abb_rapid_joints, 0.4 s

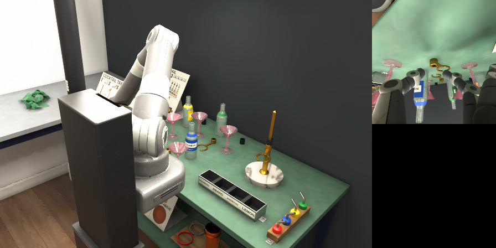R joints -36 55 36 112 -108 83 50, 413 361 69, 57 -32 -76, 55 83 6, 43, tips 0 -34 176, 30 125 157, 0 32 178, -30 123 159. Torso joints 831. Base. Camera -441 -671 879, 63 62 -47, 72 -70 3
MoveAbsJ [-36.4,54.7,35.6,111.7,-107.8,82.5,50.3], vmax, fine, tool0;
g_MoveTo 42.5;
Set_thumb [0.0,-34.2,175.9];
Set_index [30.3,124.9,156.9];
Set_middle [0.0,31.6,178.3];
Set_ring [-30.3,122.8,158.8];
Set_torso [831.4];
Set_base [0.0,0.0,0.0];

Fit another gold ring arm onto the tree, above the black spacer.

MoveAbsJ [-35.9,55.5,35.0,111.7,-108.5,81.6,50.9], vmax, fine, tool0;
g_MoveTo 42.4;
Set_thumb [0.0,-33.6,175.8];
Set_index [30.3,124.8,157.0];
Set_middle [0.0,31.7,178.2];
Set_ring [-30.3,125.3,156.3];
Set_base [0.1,0.0,0.0];
